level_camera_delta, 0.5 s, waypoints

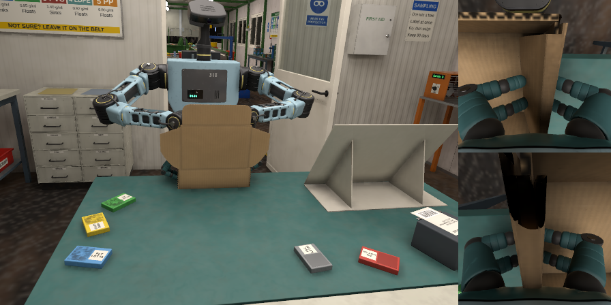R -161 493 1057, 0 100 -1, 99 0 14, 3, tips 19 -11 105, 19 8 105, -19 8 106, -19 -10 105. L 64 471 1093, -3 100 -1, 99 3 16, 24, tips 18 22 107, 19 -18 105, -19 -17 104, -19 22 106. Base. Camera 1347, 1 34 94, 100 -4 0

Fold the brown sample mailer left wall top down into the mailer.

R499514502500500500497t500510491i500485485m500485485r500517485 L506515500501500497476t500484489i500521487m500519488r500478484 B500500500
